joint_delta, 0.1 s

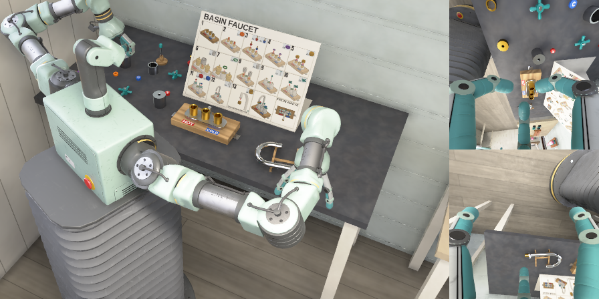R joints 131 77 -111 108 -125 133 72, 376 -454 1107, 0 0 -100, 0 100 0, 142, tips 0 -82 147, 71 41 147, -71 41 147. L joints 85 89 -62 120 -107 111 47, 355 398 1090, 19 -28 -94, 67 74 -9, 36, tips 0 26 132, 22 -13 133, -23 -13 133. Torso joints 378. Base. Camera -464 -991 2205, 49 51 -71, 74 -67 3

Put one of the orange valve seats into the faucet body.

R504498500497499505496500t500500500 L464552436512438461402501t500500501i500500500m500500500 T497 B500500500
